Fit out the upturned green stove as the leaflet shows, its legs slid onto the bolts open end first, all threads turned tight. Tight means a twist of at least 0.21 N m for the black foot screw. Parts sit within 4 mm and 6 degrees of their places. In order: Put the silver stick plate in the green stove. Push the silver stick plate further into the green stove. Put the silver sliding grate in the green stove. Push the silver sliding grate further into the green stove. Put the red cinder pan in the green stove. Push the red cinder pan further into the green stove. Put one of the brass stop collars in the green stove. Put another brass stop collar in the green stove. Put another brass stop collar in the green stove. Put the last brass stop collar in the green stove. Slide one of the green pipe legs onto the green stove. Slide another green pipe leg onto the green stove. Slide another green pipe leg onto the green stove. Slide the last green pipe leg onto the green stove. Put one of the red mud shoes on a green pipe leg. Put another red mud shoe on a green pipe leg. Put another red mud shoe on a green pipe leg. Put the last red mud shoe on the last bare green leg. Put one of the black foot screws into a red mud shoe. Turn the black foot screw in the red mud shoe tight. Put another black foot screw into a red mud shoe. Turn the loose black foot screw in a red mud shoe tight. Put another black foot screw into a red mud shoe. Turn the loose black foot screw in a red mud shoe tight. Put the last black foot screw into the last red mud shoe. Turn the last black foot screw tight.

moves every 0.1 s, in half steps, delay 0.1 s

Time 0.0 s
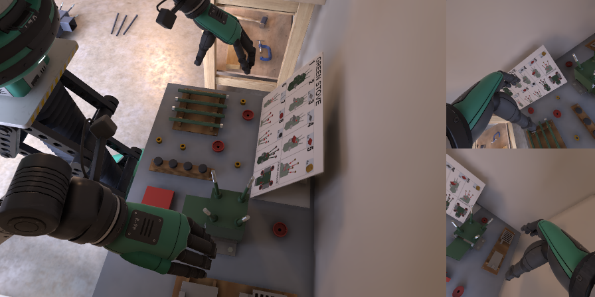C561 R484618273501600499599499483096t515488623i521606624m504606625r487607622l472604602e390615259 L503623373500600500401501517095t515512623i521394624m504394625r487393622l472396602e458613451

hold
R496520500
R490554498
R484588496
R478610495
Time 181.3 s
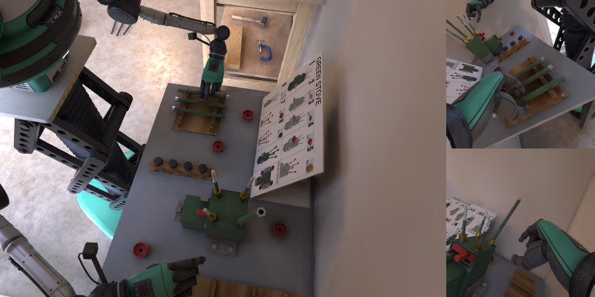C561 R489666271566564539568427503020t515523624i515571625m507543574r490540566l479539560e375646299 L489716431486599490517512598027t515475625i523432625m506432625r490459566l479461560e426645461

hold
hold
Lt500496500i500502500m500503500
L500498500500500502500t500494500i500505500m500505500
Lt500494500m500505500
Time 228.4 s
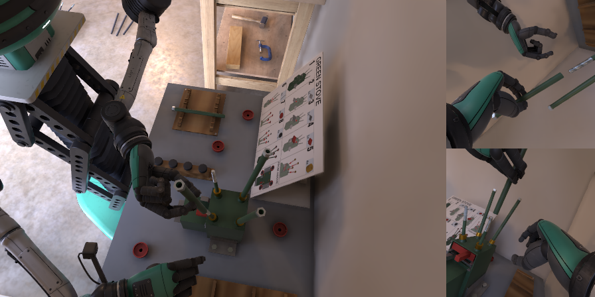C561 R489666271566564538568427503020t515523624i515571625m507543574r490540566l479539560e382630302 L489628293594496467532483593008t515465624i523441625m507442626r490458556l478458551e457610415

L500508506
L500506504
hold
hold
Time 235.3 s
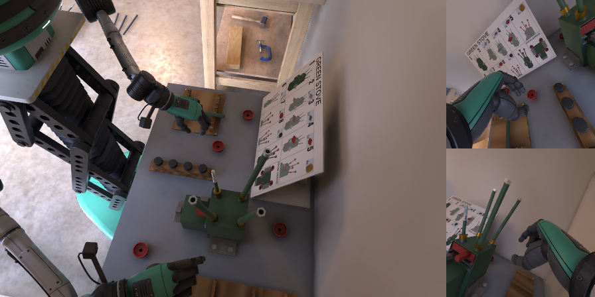C561 R489666271566564538568427503020t515523624i515571625m507543574r490540566l479539560e382630302 L483691374510599495401510492028t515475624i524432625m507432626r490460566l478461560e407633447

L498526568485438518500e484500496
L500526568486436516500e496500502
L500524568488434514500e496500496
L498526568488434514500e502500500
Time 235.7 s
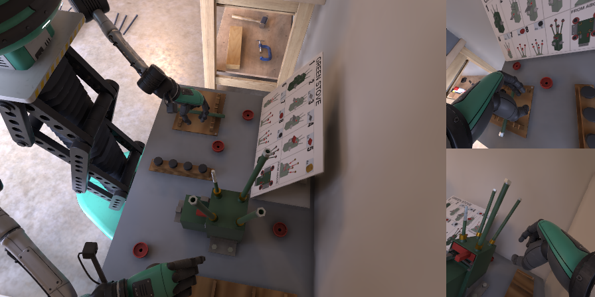C561 R489666271566564538568427503020t515523624i515571625m507543574r490540566l479539560e382630302 L483697389501599484416493446028t515475624i524432625m507432626r490460566l478461560e404633447

L498524566492434512500e506500500
L498520568494434510500e512500502
L496518566496434510500e510500500
L496520562500438508500e516500502
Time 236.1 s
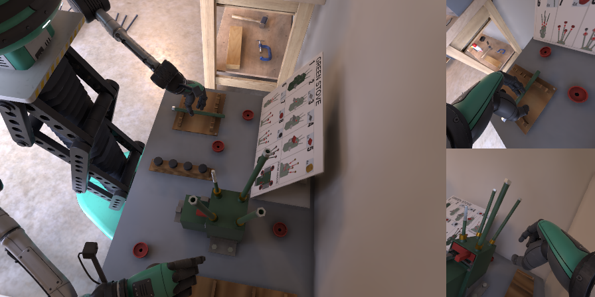C561 R489666271566564538568427503020t515523624i515571625m507543574r490540566l479539560e382630302 L482702404502598478453482413028t515475624i524432625m507432626r490460566l478461560e405633447

L495530540500454506500e518500497
L499536520500474504500e520500495
L500522506500488502500e514500496
L500506502
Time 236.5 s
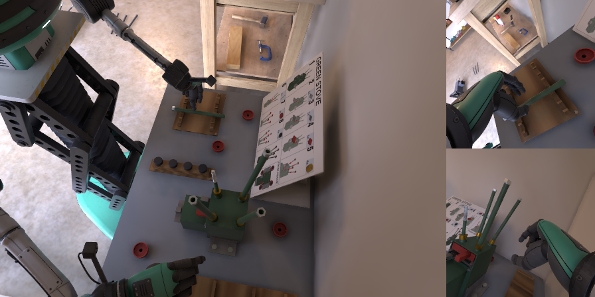C561 R489666271566564538568427503020t515523624i515571625m507543574r490540566l479539560e382630302 L482709411505598479482480404028t515475624i524432625m507432626r490460566l478461560e409633447

hold
hold
hold
L502508496
L502516492
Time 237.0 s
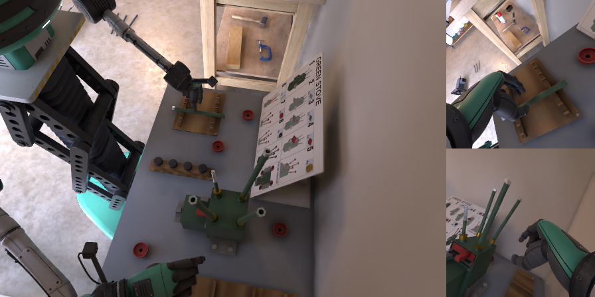C561 R489666271566564538568427503020t515523624i515571625m507543574r490540566l479539560e382630302 L482709412505598479482480404028t515475624i524432625m507432626r490460566l478461560e409633446

L502522488e518500493
L502524490502498500500e526498499
L502524494e520500497
L500518496
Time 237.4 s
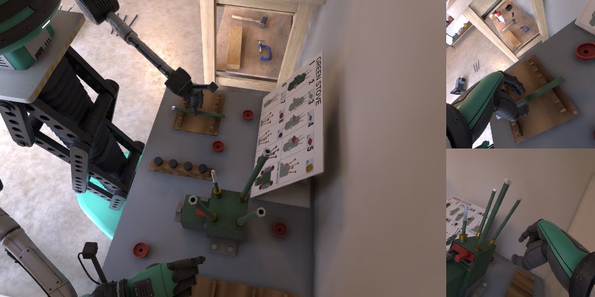C561 R489666271566564538568427503020t515523624i515571625m507543574r490540566l479539560e382630302 L482714409505598480483481403028t515475624i524432625m507432626r490460566l478461560e413633445

L500510496
hold
hold
hold
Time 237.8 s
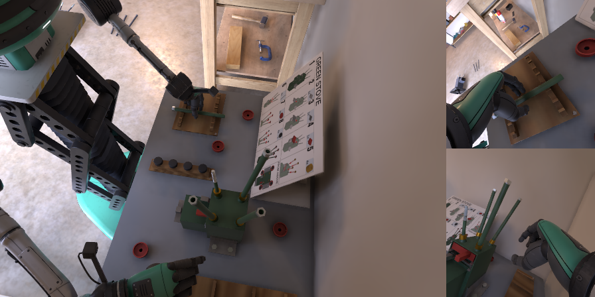C561 R489666271566564538568427503020t515523624i515571625m507543574r490540566l479539560e381630302 L482716409505598480483481403028t515475624i524432625m507432626r490460566l478461560e414634444

Lt500495500i500505500m499506499
hold
Li500505500m500506500
Lt500496500i500505500m500505500
Li500505500m500504500
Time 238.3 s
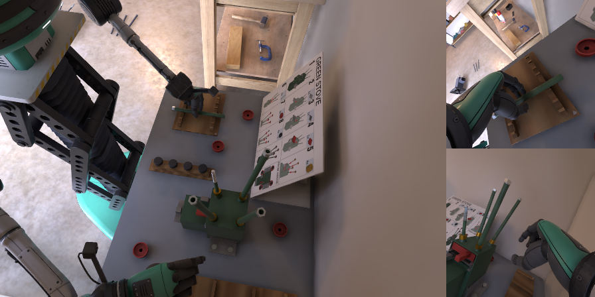C561 R489666271566564538568427503020t515523624i515571625m507543574r490540566l479539560e382630302 L482716409505598480483481403016t515469624i524438625m506439625r490460566l478461560e414634445

Lt500496500i500505500m500505500
Lt500496500i500506500m500501500
Lt500496500i500500499
Lt500497499i499503499m500503499
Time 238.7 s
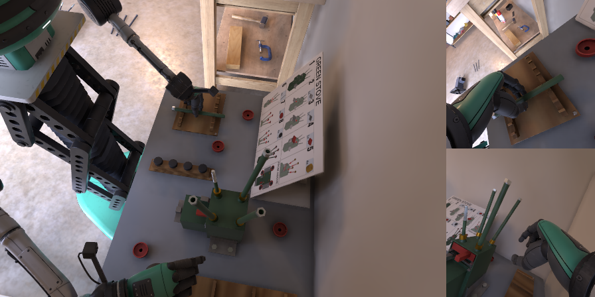C561 R489666271566564538568427503020t515523624i515571625m507543574r490540566l479539560e382630302 L482716409505598480483481403011t515467625i524441626m506441626r490460566l478461560e414634445

Lt501492497i499505498m500506498r500500498l501499498
Lt501488495i498508497m500508496r500500497
Lt501488496l501499497
Lt501487496i499508498m499507497r500500497
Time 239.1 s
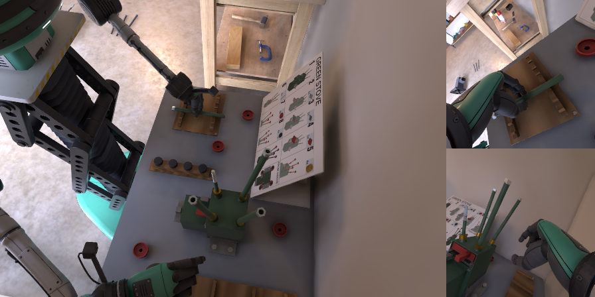C561 R489666271566564538568427503020t515523624i515571625m507543574r490540566l479539560e382630302 L482716409505598480483481403008t515466624i523442625m507442625r490460564l479460558e414634445

Li499507498r500500497l500500498
Ll500500498
Lr500500497l500500498
hold
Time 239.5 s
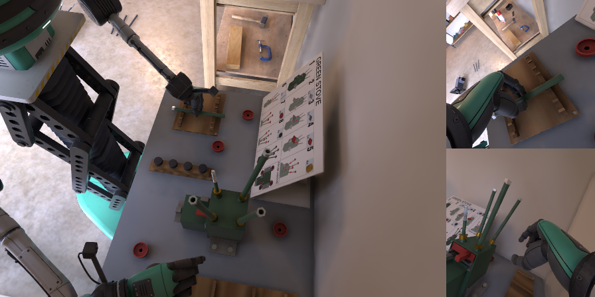C561 R489666271566564538568427503020t515523624i515571625m507543574r490540566l479539560e382630302 L482716409505598480483481403008t515466624i523442625m506442625r490460561l479460555e414634445

Lt501494498i500503499m500503499r500500499
Lt501500500i501500500m500500501r500500501l500500501
Lt500501500i500499500m500499500
Lt500501500i499499500m500498499r500500501
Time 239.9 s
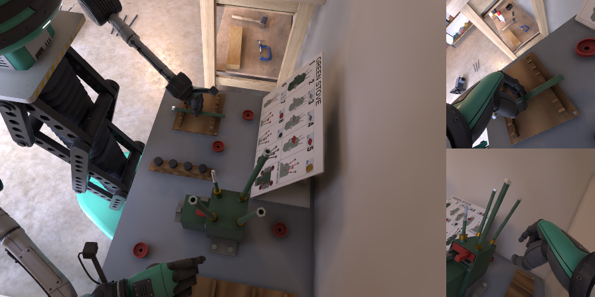C561 R489666271566564538568427503020t515523624i515571625m507543574r490540566l479539560e382630302 L482716409505598480483481403010t515467624i524441626m506441626r490460560l478460555e414634445

Lt500502500i499498500m500498499
Lt500503500i500498500m500497500
Lt500504500i500494499m500495500r500500502l500500502
Li500495500r500499503l501501503
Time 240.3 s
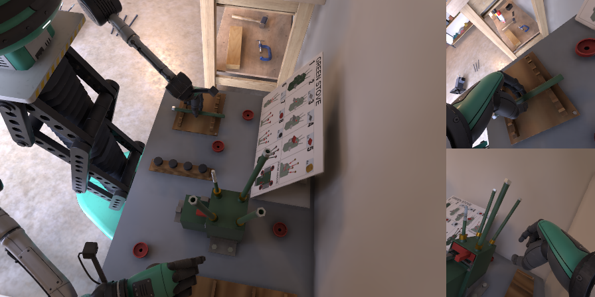C561 R489666271566564538568427503020t515523624i515571625m507543574r490540566l479539560e382630302 L482716409505598480483481403015t515469624i524439626m506438625r490460561l478460555e414634445

Li500497500r500499503
Lr500500502l501501502
Lr500500502l500500502
hold
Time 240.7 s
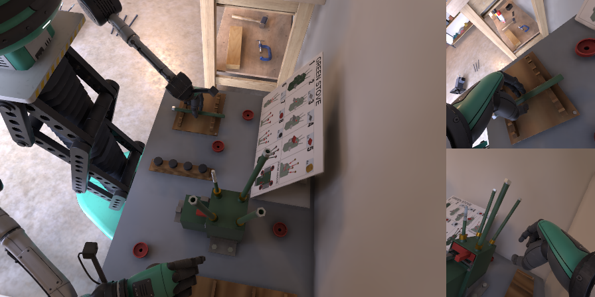C561 R489666271566564538568427503020t515523624i515571625m507543574r490540566l479539560e382630302 L482716409505598480483481403021t515471624i524435625m506435625r490459565l479461559e414634445

hold
L498498502r500500501
L498496502498500502500
L498496502
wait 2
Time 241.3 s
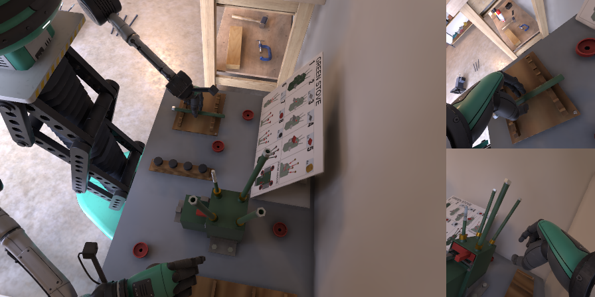C561 R489666271566564538568427503020t515523624i515571625m507543574r490540566l479539560e382630302 L482715409504598479483480404021t515472624i524435625m506435625r490459566l479461560e413633445

hold
Lt500496500i500505500m500505500
hold
Li500506500m500505500
Lt500497500i500506500m500505500
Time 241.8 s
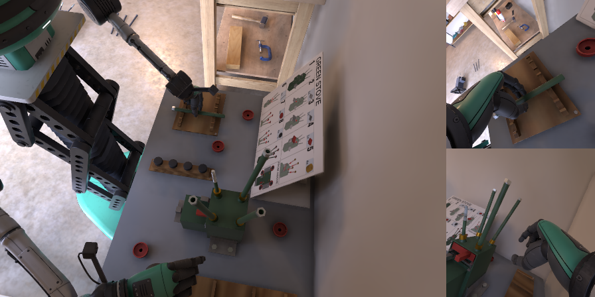C561 R489666271566564538568427503020t515523624i515571625m507543574r490540566l479539560e382630302 L482715409504598479483480404013t515468624i524440626m506439625r490459566l479461560e413633445

Lt500497500i500506500m500505500
Lt500499501i500501500m500500499
Lt500496499i499503499m500502499r500500499l500500499
Lt501491497i499506498m500504498r500500497l500500497
Lt501487495i498508497m500507497l501500497
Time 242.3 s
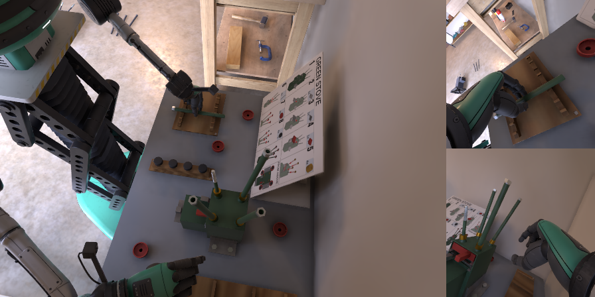C561 R489666271566564538568427503020t515523624i515571625m507543574r490540566l479539560e382630302 L482715409504598479483480403011t515467625i524441626m506440625r490459565l479461559e413633445

Lr500500497
Lt501488496i498510497m499508497r500500497l501499498
Ll500500498
Lr500500497l500500498
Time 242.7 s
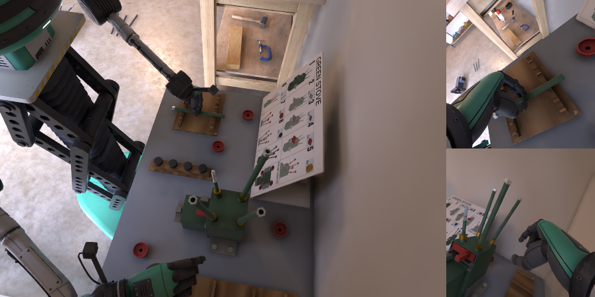C561 R489666271566564538568427503020t515523624i515571625m507543574r490540566l479539560e382630302 L482716409504598479483480404009t515466624i523442626m506441625r490459562l479460556e413633445

Lr500500497l500500498
hold
L500488500r500499497l500499498
L500470500
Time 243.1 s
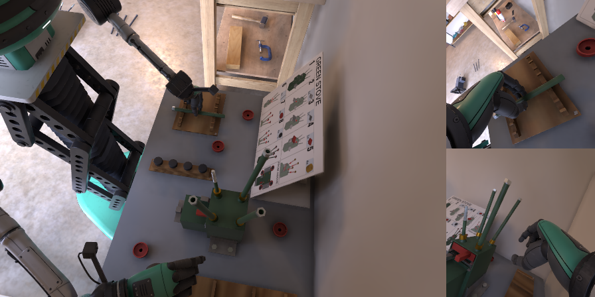C561 R489666271566564538568427503020t515523624i515571625m507543574r490540566l479539560e382630302 L482715409504598479483480404008t515466624i524442626m506442625r491460559l479460553e413633445

L504450498500502498500
L508432496502504496500t501487496i499508497r499499499l500499499
L522416489504512488500
L543406479507524474500e515492526
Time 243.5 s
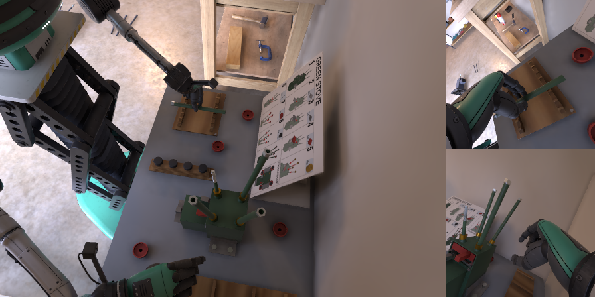C561 R489666271566564538568427503020t515523624i515571625m507543574r490540566l479539560e382630302 L483703408506598479480481404009t515466624i524443626m506442625r490458557l478459552e412633449

L559402466509534464500
L567400460513538460500
L565398456515540456500
L563398454515542456500
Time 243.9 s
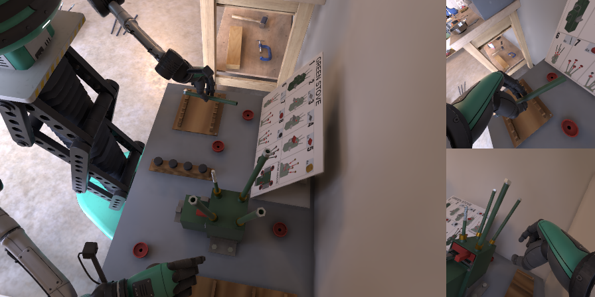C561 R489666271566564538568427503020t515523624i515571625m507543574r490540566l479539560e382630302 L497681401528595483453498412008t515466624i524443626m506442625r490458556l478459552e418631453

L557398452517542456500e543486523
L551396451521542453500e545484521
L544394445523542453500e542482517
L538394441523544453500e542482513
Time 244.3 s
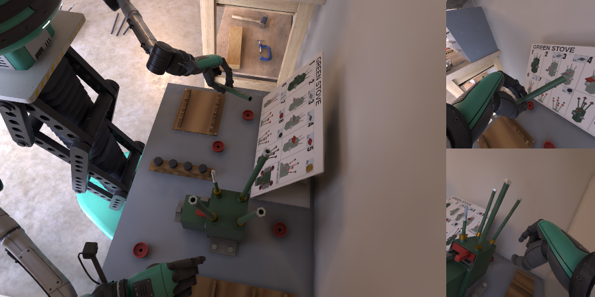C561 R489666271566564538568427503020t515523624i515571625m507543574r490540566l479539560e382630302 L511655389556581483431534436008t514467624i524443626m506442625r490458556l478459552e427628457

L530398439525542453500e542480513
L520404435529542453500
L512408434531540455500
L504414432531540455500
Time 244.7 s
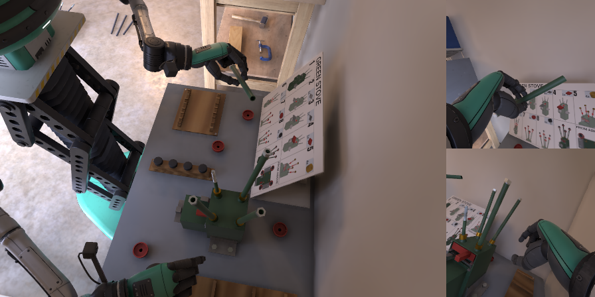C561 R489666271566564538568427503020t515523624i515571625m507543574r490540566l479539560e382630302 L516635376573565479432565465008t514467624i524443626m506442625r490458556l478459552e436624459

L496420432533538455500t503487496m500506497r500499499
L490430432535536455500e542474507
L484440432535536455500e542470507
L480448435537534455500e538472505
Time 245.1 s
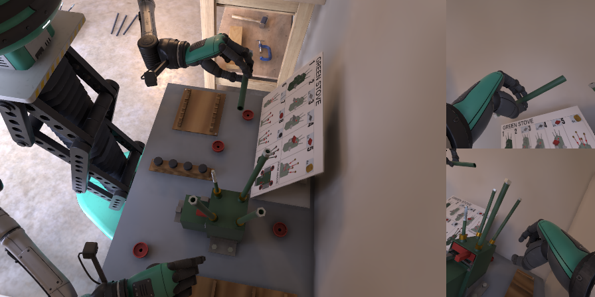C561 R489666271566564538568427503020t515523624i515571625m507543574r490540566l479539560e382630302 L514617359586541470458591506009t515467624i524443626m507442625r490457556l478459551e445618460

L474456437539532453500e534472503
L470468439539532453500e534472503
L468478443541530455500e534472501
L468488447541526455500e532472499
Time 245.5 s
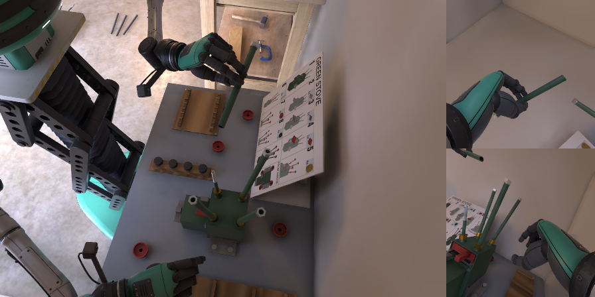C561 R489666271566564538568427503020t515523624i515571625m507543574r490540566l479539560e382630302 L509609347589523460492593536009t516467624i524443626m507442625r490457556l478459551e452612460

L467498451541524453500
L467506453543524453500
L471516459543522453500
L473522465543520453500
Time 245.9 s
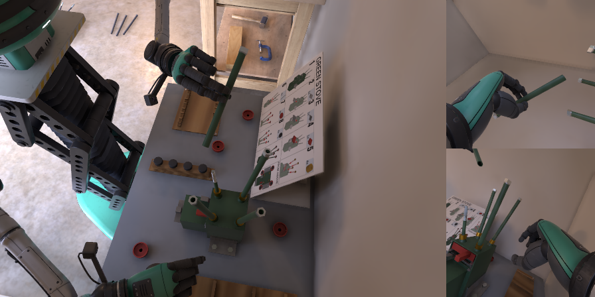C561 R489666271566564538568427503020t515523624i515571625m507543574r490540566l479539560e382630302 L501608336586505449531573561009t516467624i524443626m507442625r490457556l478459551e458607459

L475528469543518453500
L479536473543516451500
L481542477543516451500
L485550478541514453500
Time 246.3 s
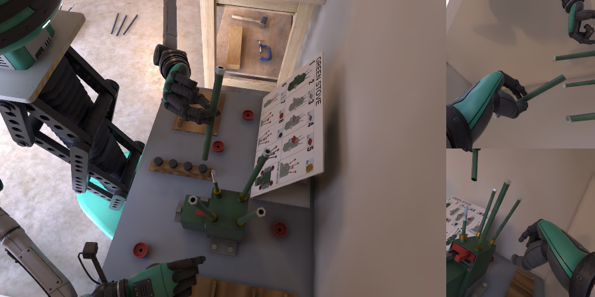C561 R489666271566564538568427503020t515523624i515571625m507543574r490540566l479539560e382630302 L495615329579492439560533573009t516467624i524443626m507442625r490457556l478459551e463601457

L489550480531510465500
L496546486517506481500
L500532492508504492500
hold
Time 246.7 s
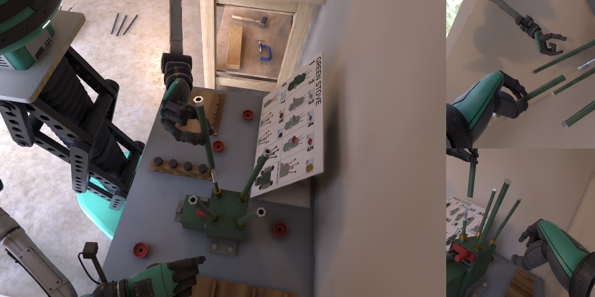C561 R489666271566564538568427503020t515523624i515571625m507543574r490540566l479539560e382630302 L493626326572488432569504572009t516467624i524443626m507442625r490457556l478459551e466600454

L500502500
hold
hold
L498504502
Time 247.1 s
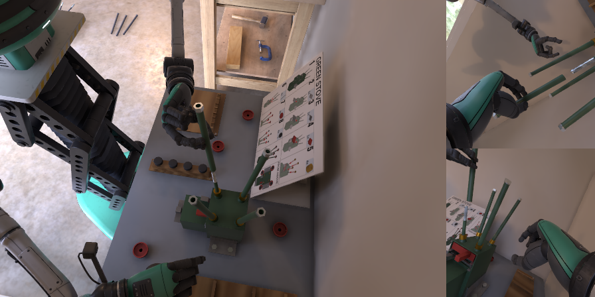C561 R489666271566564538568427503020t515523624i515571625m507543574r490540566l479539560e382630302 L493627325572488431570504572009t516467624i524443626m507442625r490457556l478459551e466599453

L498510504
L498514504
L498512504
Lt501486496i498508497m499505498
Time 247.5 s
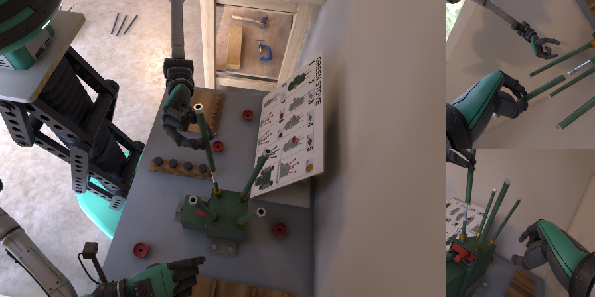C561 R489666271566564538568427503020t515523624i515571625m507543574r490540566l479539560e382630302 L493630326572488431570504572009t516467624i524443626m507442625r490457556l478459551e465600453

hold
L500500500
hold
hold
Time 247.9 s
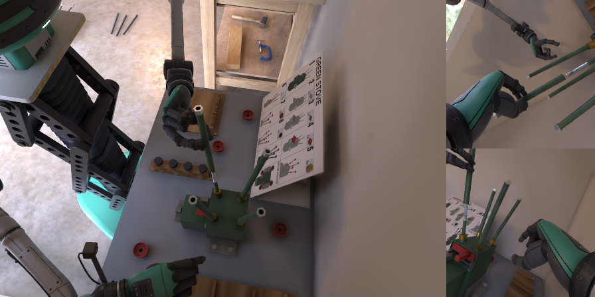C561 R489666271566564538568427503020t515523624i515571625m507543574r490540566l479539560e382630302 L493630326572488431570504572009t515467624i524443626m506442625r490457556l478459551e465600453

L502500500
L502504500
L502506498
L502508498
L502508500
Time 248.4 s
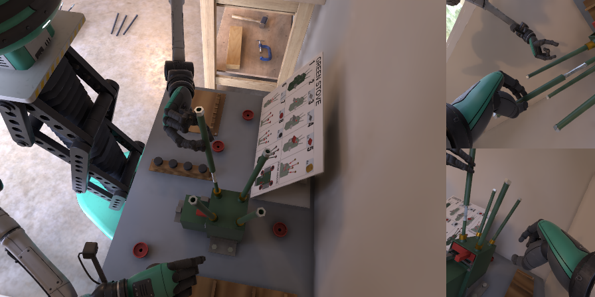C561 R489666271566564538568427503020t515523624i515571625m507543574r490540566l479539560e382630302 L494631326572488431570504572009t515467624i524443626m506442625r490457556l478459551e466600452

L500506500
L500506498
hold
L500502500
